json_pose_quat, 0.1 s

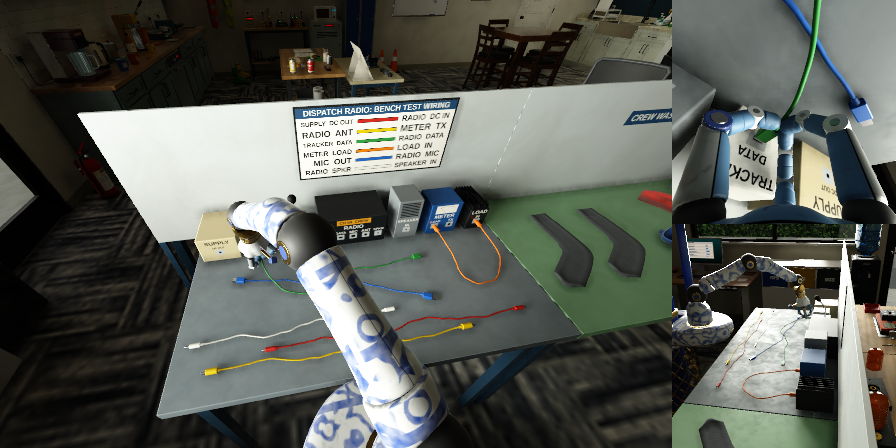R 649 284 31, 25 0 -97, -14 99 -4, 1, tips 0 -13 132, 2 2 132, -7 6 132. Base. Head -10 42. Camera 23 137 722, 73 -13 -67, -17 -99 0
{"arm": {"position": [0.649, 0.284, 0.031], "rotation": [0.127, -0.074, 0.989, -0.009], "gripper": 0.001, "thumb": [0.000, -0.013, 0.132], "index": [0.002, 0.002, 0.132], "middle": [-0.007, 0.006, 0.132]}, "base": [0.000, 0.000, 0.000], "head": [-0.173, 0.734]}

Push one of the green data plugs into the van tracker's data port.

{"arm": {"position": [0.644, 0.284, 0.031], "rotation": [0.126, -0.074, 0.989, -0.009], "gripper": 0.007, "thumb": [0.000, 0.001, 0.122], "index": [-0.017, -0.010, 0.114], "middle": [0.011, -0.006, 0.116]}}
